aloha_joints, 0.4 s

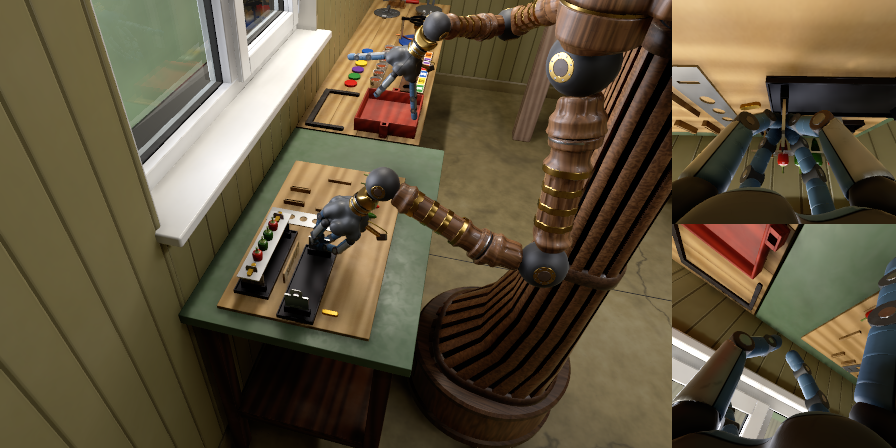R joints 68 62 -100 137 33 -88 -24, 610 -221 253, 55 2 -83, 1 100 3, 16, tips 0 -18 179, 146 0 157, 0 18 179, -146 0 157. L joints -39 -18 45 125 9 -78 -36, 570 361 70, 55 7 -83, -69 60 -40, 5, tips 0 12 178, 12 0 178, 1 -13 178, -11 1 179. Torso joints 511. Camera 186 1207 981, 27 -69 -67, -92 -39 2
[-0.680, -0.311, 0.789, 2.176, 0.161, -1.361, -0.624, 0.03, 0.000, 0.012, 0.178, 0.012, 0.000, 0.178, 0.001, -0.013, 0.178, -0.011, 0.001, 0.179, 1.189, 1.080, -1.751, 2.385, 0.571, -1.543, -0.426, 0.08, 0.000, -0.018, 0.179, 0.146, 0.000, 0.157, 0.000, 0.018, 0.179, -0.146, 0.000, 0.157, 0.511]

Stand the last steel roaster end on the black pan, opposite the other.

[-0.680, -0.312, 0.788, 2.175, 0.163, -1.359, -0.625, 0.05, 0.000, 0.015, 0.178, 0.016, 0.000, 0.178, 0.001, -0.016, 0.178, -0.014, 0.001, 0.179, 1.189, 1.080, -1.751, 2.384, 0.571, -1.543, -0.426, 0.08, 0.000, -0.018, 0.179, 0.146, 0.000, 0.157, 0.000, 0.018, 0.179, -0.146, 0.000, 0.157, 0.511]
